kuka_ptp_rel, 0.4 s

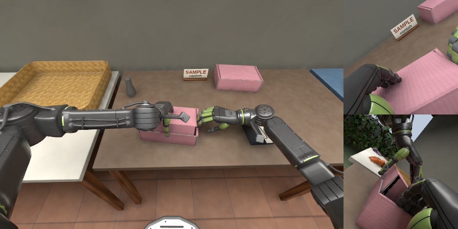R joints 32 39 -34 77 122 -67 -85, 483 -137 71, 7 61 -79, 9 78 62, 47, tips 14 16 124, 21 78 126, 4 78 125, -12 78 122, -27 80 109. L joints 74 29 -93 112 28 -70 89, 494 11 101, 13 -16 -98, -98 12 -15, 96, tips 15 12 123, 21 -100 126, 4 -106 125, -13 -107 122, -28 -103 103. Torso joints 425. Base. Head 0 49. Camera 100 -1 591, 66 0 -75, 0 -100 0

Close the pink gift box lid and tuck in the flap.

R: PTP_REL {A1 0.02, A2 0.69, A3 0.29, A4 1.17, A5 0.11, A6 0.05, A7 0.95}
R: GRIP(38.4)
R: SET_middle({middle_x 0.0, middle_y -1.2, middle_z -0.1})
L: PTP_REL {A1 0.05, A2 -0.12, A3 0.15, A4 -0.68, A5 0.23, A6 0.41, A7 -0.44}
L: GRIP(87.4)
